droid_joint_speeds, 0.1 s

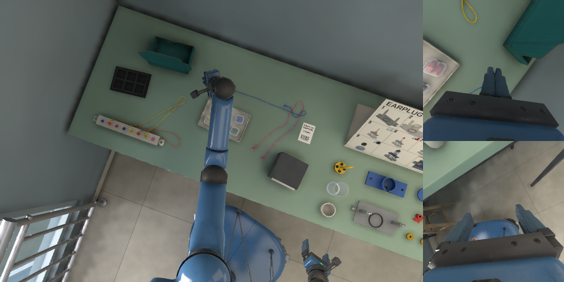R joints -8 -41 139 0 -69 -169, 298 -182 766, 48 7 -87, -2 -99 -10, 94. L joints 28 38 76 -19 -92 -74, 606 581 886, 15 45 -88, 63 65 44, 5. Torso joints 587. Base. Camera 303 349 2245, 8 6 -99, 57 -82 0

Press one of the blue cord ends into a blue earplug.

[-0.01, 0.00, 0.00, -0.01, 0.00, 0.01, 0.00, 0.48, -0.40, 0.80, 0.55, -0.27, 0.38, 1.00, 0.000, 0.000, 0.000, 0.00]
